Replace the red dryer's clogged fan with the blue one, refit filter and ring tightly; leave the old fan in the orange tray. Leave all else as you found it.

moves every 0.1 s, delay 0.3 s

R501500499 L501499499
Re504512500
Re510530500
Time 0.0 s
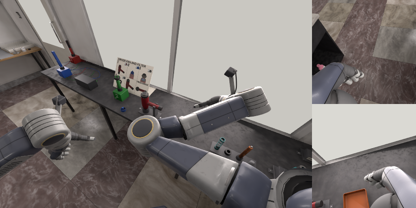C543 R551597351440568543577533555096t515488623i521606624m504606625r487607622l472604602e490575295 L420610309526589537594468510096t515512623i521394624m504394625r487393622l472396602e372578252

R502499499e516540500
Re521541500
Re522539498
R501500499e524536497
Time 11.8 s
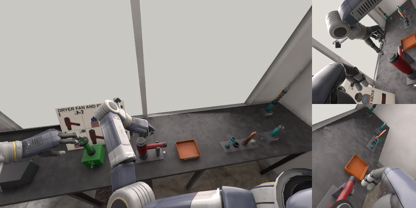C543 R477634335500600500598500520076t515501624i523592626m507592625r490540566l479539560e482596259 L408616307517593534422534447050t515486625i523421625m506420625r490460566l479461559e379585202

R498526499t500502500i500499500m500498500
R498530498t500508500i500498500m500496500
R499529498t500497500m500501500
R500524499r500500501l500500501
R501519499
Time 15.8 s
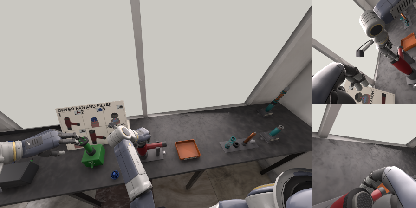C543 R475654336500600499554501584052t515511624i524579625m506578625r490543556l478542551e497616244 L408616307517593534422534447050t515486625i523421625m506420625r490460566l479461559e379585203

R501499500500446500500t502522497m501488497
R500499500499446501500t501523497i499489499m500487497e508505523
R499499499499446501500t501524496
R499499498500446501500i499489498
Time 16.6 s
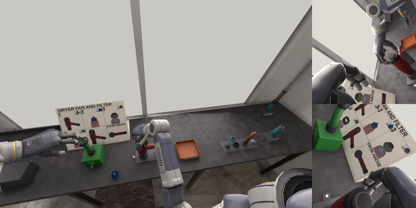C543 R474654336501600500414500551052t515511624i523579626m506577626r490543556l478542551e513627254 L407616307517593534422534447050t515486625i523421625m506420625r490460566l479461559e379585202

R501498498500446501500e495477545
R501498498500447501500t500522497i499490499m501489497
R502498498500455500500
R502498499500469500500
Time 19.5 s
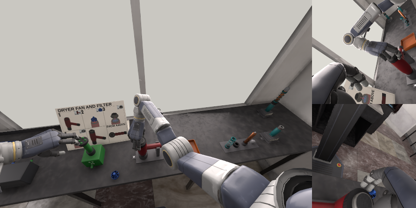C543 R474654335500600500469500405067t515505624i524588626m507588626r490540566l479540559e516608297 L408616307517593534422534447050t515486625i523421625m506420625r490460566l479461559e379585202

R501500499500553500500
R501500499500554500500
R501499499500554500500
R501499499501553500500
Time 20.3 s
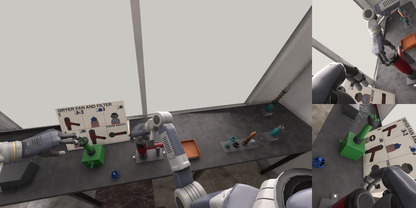C543 R474654335500600500405501531067t515505624i524588626m507588626r490540566l478539559e528631265 L408616307517593534422534447050t515486625i523421625m506420625r490460566l479461559e379585202

R500500499500552500500
R500500500500553500500
R500500500500554499500
R500499499500554499500
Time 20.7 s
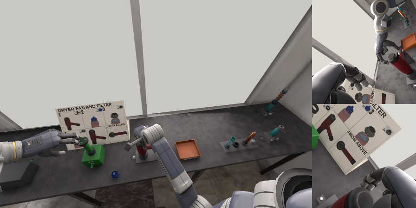C543 R475654335500600499455501589067t515505624i524588626m507588626r490540566l478539559e531633256 L407616307517593534422534447050t515486625i523421625m506420625r490460566l479461559e378585203

R500499498500554499500
R501500499499554499500
R501499499499554499500
R501498499499552499500t500505500i500497500m500496500
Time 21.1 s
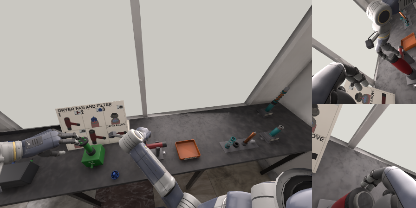C543 R475654335499600500532500595067t515505624i524588626m507588626r490540566l478539559e520629258 L408616307517593534422534447050t515486625i523421625m506420625r490460566l479461559e379585203

R501498499500540499500t500511500i500489500m500489500e468470518
R501499499500526499500t500511500i500496500m499495499r500500499
R501499498500513500500t500502500m500497499r500499500
Rt501512499i499494499m500492498r500500499l500500499
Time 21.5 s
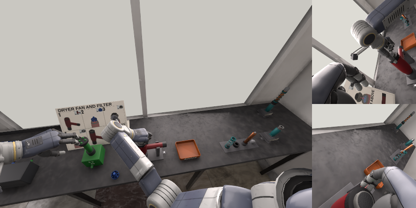C543 R475654335499600500590500543066t515506624i524587626m507587626r490540566l478539559e502618266 L408616307517593534422534447050t515486625i523421625m506420625r490460566l479461559e379585202

Rt502529494i499483498m500483496r500500497l501501498
Rt504544486i498476495m499477493l501501497
Rr500500497
Rt504543486i498476495m499476493r500500497l500500498
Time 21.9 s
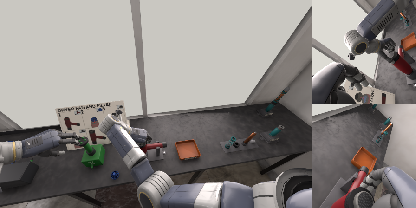C543 R475654335500600500598500520054t515513624i524582626m507582625r490540566l478539559e497612269 L408616307517593534422534447050t515486625i523421625m506420625r490460566l479461559e379585202

Rt504538489i498479496m500478494r500500497l500500498
R501498499t503532492i498483497m500482496r500500497l500500498
Rt502524495i498487498m500486497r500500497l500501498
Rt501517497i498490499m500490498l500501498
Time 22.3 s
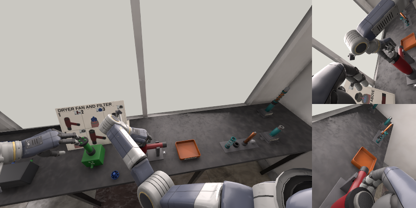C543 R475654335500600500598500520051t515515624i525580625m506580625r490540561l479540556e497612269 L408616307517593534422534447050t515486625i523421625m506420625r490460566l479461559e379585202

Rt500513499i498493500m500492499r500501498l500501498
Rt500510499i499494500m500493499r500501498l500501498
R500498499500495500500t501514499i499492500m500492499
R500498499500486500500t501522497i499489499m500488498r499502499
R501499499500472501500t502532493i498483497m500483496
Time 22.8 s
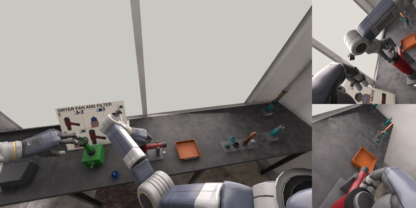C543 R475654335500600500598500520053t515513624i524581625m506580625r490540558l478541552e497612269 L408616307517593534422534447050t515486625i523421625m506420625r490460566l479461559e379585202

R502499499500458501500t502534491i498482497m500482495
R501499499500449500500
R501498499500446500500t501531492i498483497m500483495
R501498499500446500500t501529493i498485497m500485496
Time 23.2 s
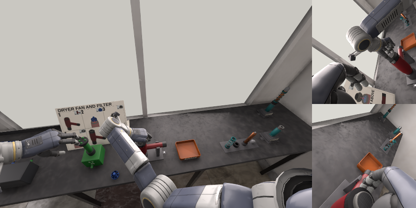C543 R475654335500600500591500541052t516514625i524581626m506580626r490542556l478542551e501617265 L408616307517593534422534447050t515486625i523421625m506420625r490460566l479461559e379585202

R501499499500447501500t501525495i499487498m500486497r500501499
R501498499500447501500t500522496i499489498m501488497
R501498499500446500500t500520497i499490499m501490498
R502498499500447500500t500518497i499491499
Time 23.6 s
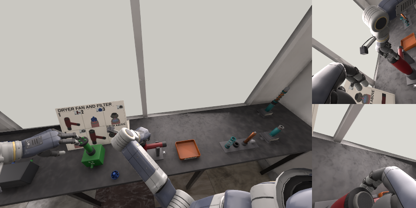C543 R474654335500600500536500593051t516514624i524580625m506580625r490543556l478542551e518629258 L408615307517593534422534447050t515486625i523421625m506420625r490460566l479461559e379585202

R502498499500448501500t500517497m500491498
R502499499500448501500t500520497i499490499m500490498
R502499500500448500500t500525496i498488499m500488498e489494521
R501498500500447500500t501528495i498486499m500486497
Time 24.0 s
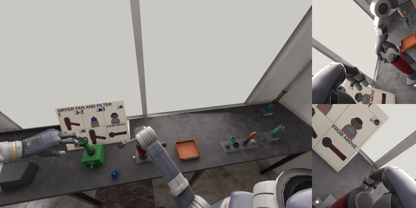C543 R474654335501600499458501591052t515513624i524581625m506580625r490543556l478542551e531633256 L407616307517593534422534447050t515486625i523421625m506420625r490460566l479461559e378585202

R500498499500446501500t501529494i498486498
R501498500499446500500t501528494
R502498500499446500500
R502498499500446500500
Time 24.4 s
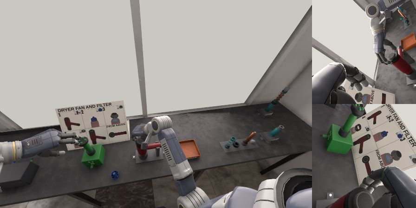C543 R474654335501600500406500535052t515513624i524581626m506580626r490543556l478542551e528631264 L407616307517593534422534447050t515486625i523421625m506420625r490460566l479461559e379585202

R502498499500446500500t501526495
R501498499500446500500
R501498499500446500500t500524495i499487498m501487497
R502498499500453500500t500514498i499493499m500493498
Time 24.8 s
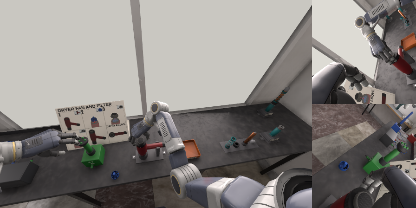C543 R474653335500600500410500456051t515514624i524580625m506580626r490543556l478542551e523622282 L408616307517593534422534447050t515486625i523421625m506420625r490460566l479461559e379585202

R502498500500466500500t500501500i500499500m500499500
R501498499501479500500t500499500i500502500m500501500
R501498499501491500500t500498500i500503500m500503500
Rt500497500i500504500m500504500
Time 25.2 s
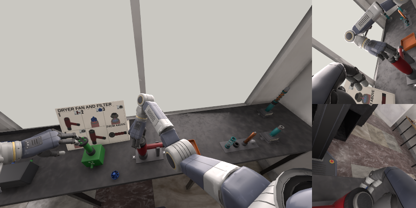C543 R475653335500600499467499406052t515513624i524580625m506580626r490543556l478542551e518608298 L408616307517593534422534447050t515486625i523421625m506420625r490460566l479461559e379585202

R501500499500500500500t500493500i499506500m500507500r500499502l500499501
R501500499t500495500m500505500r500498504l501498503
Ri500502500r500497505l501498505
R501499499500505500500r500499506l500500504
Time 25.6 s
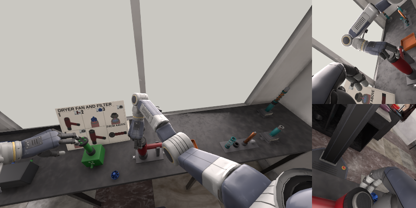C543 R475653336500600500485500401058t515510624i524584625m506583626r490543556l478542551e516604300 L408616307517593534422534447050t515486625i523421625m506420625r490460566l479461559e379585202

R502499499500514500500l500500503
R502500498500526500500r500500504
R501500498500540500500t500501500r500500502l500500502
R501500498500550500500r500500502
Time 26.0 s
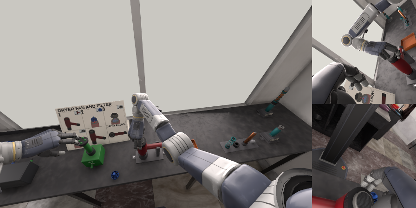C543 R475653336500600500483500402068t515505624i524588625m506588626r490540562l478540556e516604300 L408616307517593534422534447050t515486625i523421625m506420625r490460566l479461559e379585202

R502499499500553500500r500500501
R501499499500553500500l501500501
R501500499500554500500
R501500498500554500500l501499501
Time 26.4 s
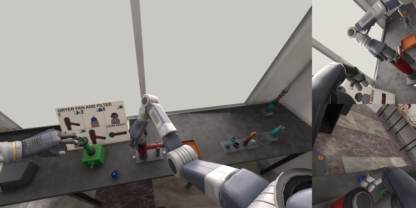C543 R474653335500600500433500425067t515506624i524588625m506588626r490541565l478540558e521616291 L408616307517593534422534447050t515486625i523421625m506420625r490460566l479461559e379585202

R501499499500553500500
R501499499500553500500
R501499499500553500500
R500499499501553500500
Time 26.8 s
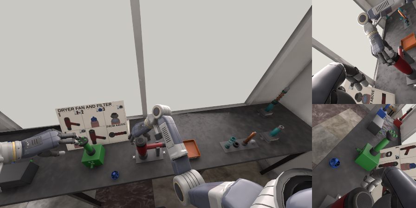C543 R475653335500600500400500497067t515506624i524588625m506588626r490540566l479540559e527628273 L407616307517593534422534447050t515486625i523421625m506420625r490460566l479461559e379585202

R500500499501552500500
R500500498500552500500e493500488
R500500499500552500500
R499500499500553500500
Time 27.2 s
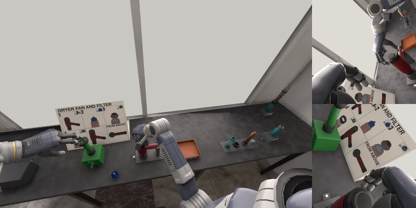C543 R475653336500600499428501570067t515506624i524588625m506588626r490540566l479539559e532633259 L407616307517593534422534447050t515486625i523421625m506420625r490460566l479461559e378585202

R500500499500554499500
R500499499500554499500
R501499499499554499500
R501499498499554499500
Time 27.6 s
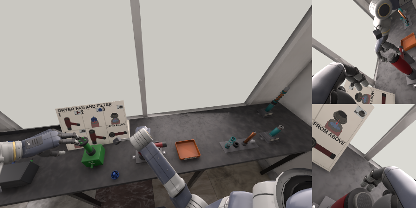C543 R475653336499600500498500600067t515506624i524588625m506588626r490540566l479539559e527632257 L407616307517593534422534447050t515486625i523421625m506420625r490460566l479461559e378585203

R500499498499554499500
R500499498499549499500t500507500i500494500m500493500
R501498499499536499500t500502500i500499500m500499500
R502499499500522500500t500516499i499493500m500493499r500500498l500500499
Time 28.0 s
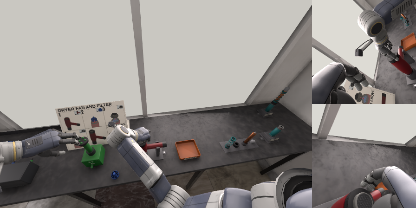C543 R475653336499600500571500570067t515506624i524588625m506588626r490540566l479539559e510624263 L408616307517593534422534447050t515486625i523421625m506420625r490460566l479461559e379585202

R502499498500510500500t499504500i500495500r500499500l500500501
Rt500499500m500495500r500500501l500500501
Rt501514499i499493500m500493499r500500499l500500499
Rt503534492i499487498m500487496r500500497l501500497
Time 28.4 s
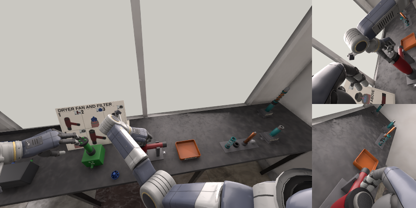C543 R475653335500600500598500522057t515512624i524584626m506584625r490540566l479539559e499613270 L408616307517593534422534447050t515486625i523421625m506420625r490460566l479461559e379585202

Rt504547484i498480496m500480494r500500497
Rt504544485i498479496r500500497l501500497
Rt504542486i497477496m500477494r500500497
R501499499500494500500t503537489i498479497m500479495r500500497l500500498
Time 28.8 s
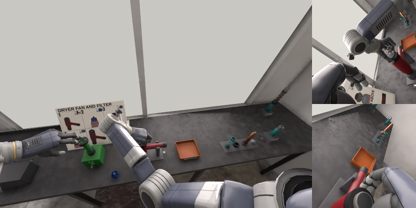C543 R475653335500600500598500520052t515514625i524582626m506582625r490540564l479539558e498612270 L408616307517593534422534447050t515486625i523421625m506420625r490460566l479461559e379585202

R501499499500485500500t502530492i498483498m500483496r500500497l500500498
R501499499500471500500t501523496i498488499m500487498l500501498
R501499500500457501500t501517497i498491499m500490498r500501497l500501498
R501499499500448501500t501512498i499493499m500493499l500501498
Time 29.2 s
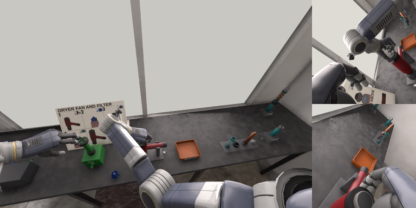C543 R475653335500600500597500523051t516516625i524582625m506582625r490540561l479539555e499613270 L408616307517593534422534447050t515486625i523421625m506420625r490460566l479461559e379585202

R501499499501446500500t500510499i499494500m500494499l500501498
R501499499501446500500t500516498i499492500m500492499r500501499e540522482
R501499499500447500500t501526495i499487499m500488498r500502500
R501499499500447500500t503538489i499481497m500482495
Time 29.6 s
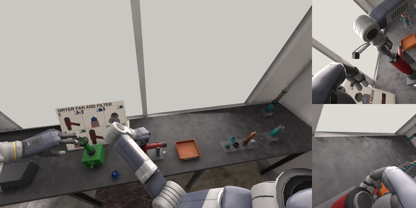C543 R475653335500600499568501573052t516514625i524582625m506582625r490540557l479540552e511624263 L408616307517593534422534447050t515486625i523421625m506420625r490460566l479461559e379585202

R501499499500446500500t503538489m500481495r499502499l500501500
R501499499500447501500t502536490m501482495
R501499499500448501500t502533491i498483497m501483496
R501500499501448501500t501528494i498486498m501486497
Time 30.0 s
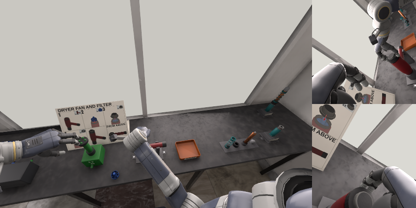C543 R474653335500600499495501600051t516515625i524581626m505581625r490542557l478541551e527632257 L408616307517593534422534447050t515486625i523421625m506420625r490460566l479461559e379585203

R501500499501447501500t501523496i498489499m500488498
R501499499500446500500t501519496i498491499m500490498
R501499499500446500500t500517497i498492499m500492498
R501499499500446501500t500516497e483482540
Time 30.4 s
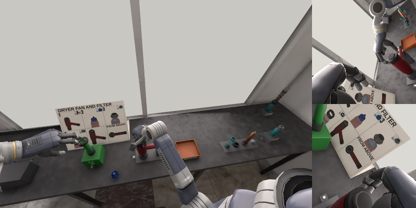C543 R474653335500600500425501567051t516515625i524581625m506581625r490543556l478542551e531633259 L407616307517593534422534447050t515486625i523421625m506420625r490460566l479461559e378585202

R501499499500446500500t501523496i499489499m501489498
R501499498500446500500t501532493i499485498m501485497
R501499498499446500500t502534491i499483497m500484496
R501499499499446500500m500484496
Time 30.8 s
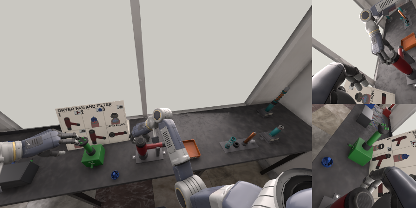C543 R475653335500600500400500493052t516514624i523581625m506581625r490543556l478542551e526627274 L407616307517593534422534447050t515486625i523421625m506420625r490460566l479461559e379585202

R502499499500446500500t501532492i498484498
R502499499500454500500
R501499499500467500500t501528494i498486498m500486497
R501498499500481500500t501525495i498488499m500488498e498484513
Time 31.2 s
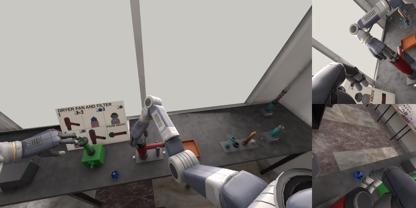C543 R474653335500600500437500423051t516515624i525581625m506581625r490543556l478542551e521615292 L407616307517593534422534447050t515486625i523421625m506420625r490460566l479461559e379585202

R501496498500492500500t501522496i498490499m501489498
R502494499t501520497m501490498e508495508
R501492499t501519497i498491499m501491498e512495509
R502492499e509495508
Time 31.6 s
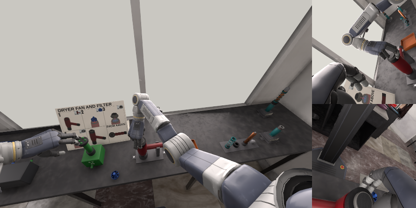C543 R475653335500600500484500401051t515515624i524581625m506581625r490543556l478542551e518604301 L408616307517593534422534447050t515486625i523421625m506420625r490460566l479461559e379585202

Rt502524496i498489499m500488498
Rt502529494i498486499m500486497
R501500499t502531493i498485498m500485497
hold
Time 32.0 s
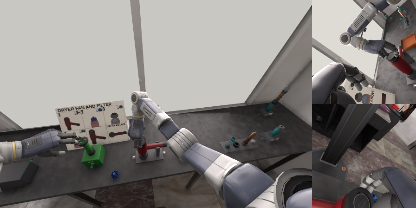C543 R475650335500600500485500401052t515514624i524582625m506581625r490543556l478542551e521603304 L408615307517593534422534447050t515486625i523421625m506420625r490460566l479461559e379585202

R501495499500504500500t502530493 L507501501499501501500
R501487499500511500500e510503502 L517505505499502502500
R504480500500519501500t502528494i498486498m500486497e519508501 L527508509500503503500
R508475500500526501500e522514497 L535511512500504504500
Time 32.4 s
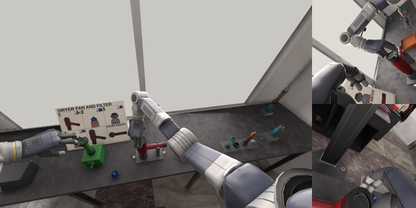C543 R475650335500600500485500401051t515515624i524581626m506581625r490543556l478542551e522603304 L408616307517593534422534447050t515486625i523421625m506420625r490460566l479461559e379585202

R521478502501529502500t502526494i498487498m500487497e527520491 L539513514499505505500
R539487504502528503500t502525495e536526484 L540513515499506506500
R552496506503526505500i499488499m501488497e543527481 L540513514500506505500
R557500507503525505500e548522480 L540513514500505505500
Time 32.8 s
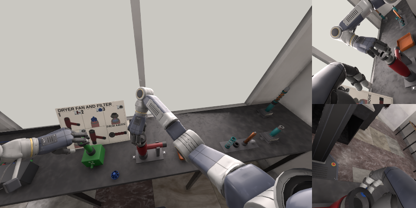C543 R476642335500600500460500409052t515515624i524581625m506581625r490543556l478542551e529607304 L418619311515594532419530450050t515486625i523421625m506420625r490460566l479461559e376584208

R557501507503524504500t501524495e548516479 L539513514500505505500
R555501507503524505500e545513477 L539513514500505505500
R555501507503524505500e537512474 L539513514499505505500
R555501507503524504500e525512473 L539513514499505505500
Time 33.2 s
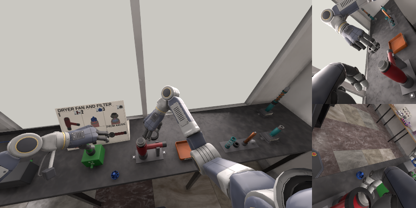C543 R495639338494600505427500432052t516515624i524582625m506581625r490543556l478542551e547618295 L434626318510595530413522456050t515486625i523421625m506420625r490460566l479461559e371582224

R555501507503524504500 L538513514500505505500
R555501507503524504500 L539513514500505504500
R555501507503524504500 L539513514500505504500e520502549
R555501507503524504500 L538513514500505505500e523501547
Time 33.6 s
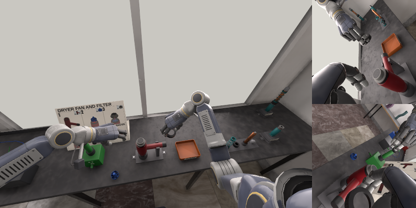C543 R519639342491599513407496463052t516515624i524582626m506581625r490543556l478542551e562624284 L450632324504596527408515463050t515486625i523421625m506420625r490460566l479461559e371580246

R554501507504524505500 L533512512500505505500e523502540
R554501507504524504500t501525495i498487498 L527509509500504503500e520503530
R554501506503525504500 L517505505500502502500
R553500506503525504500
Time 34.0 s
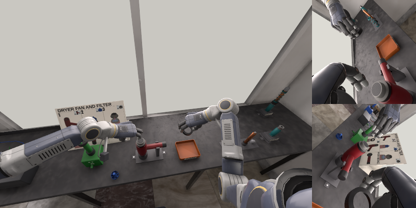C543 R543640346490597521401490499052t516515624i524582626m506581625r490543556l478542551e565628274 L467638331500596526405508470050t515486625i523421625m506420625r490460566l479461559e379580267

R552500506503524504500 L500500499
R551500507503523504500
R545500506503520503500
R534501504503516502500
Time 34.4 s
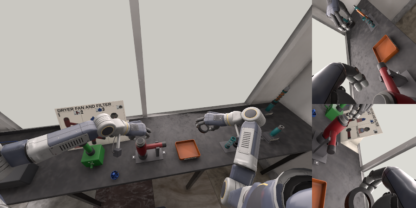C543 R566640350492595529408482534052t516515624i524581625m506581625r490543556l478542551e566629268 L474641334497597526404504474050t515486625i523421625m506420625r490460566l479461559e385581276

R520500502502510501500
R508500500
R501499500500501500500
R499499499
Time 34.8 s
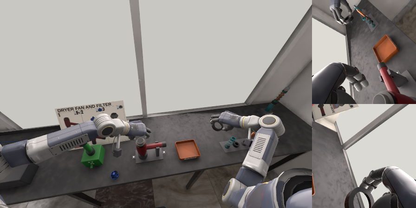C543 R586641353497594535423475559052t516515624i524581625m506581625r490543556l478542551e568629267 L474641334497596526404504474050t515486625i523421625m506420625r490460566l479461559e385581276

L500499499
hold
hold
R498499499 L499499499
